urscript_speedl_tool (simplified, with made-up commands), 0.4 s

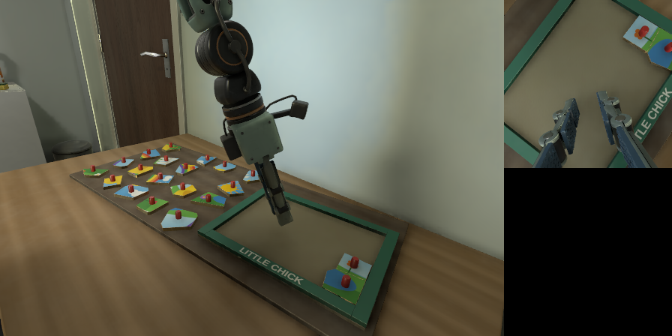R 61 266 421, 36 93 3, 23 -6 -97, 28. Base. Camera 1061, 2 41 91, 100 -4 0

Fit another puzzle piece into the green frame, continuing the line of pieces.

speedl(in_tool([-0.159, -0.229, -0.081, 0.22, 0.02, -1.05]), a=5)
rq_move(202)
set_base([0.000, 0.000, 0.000])
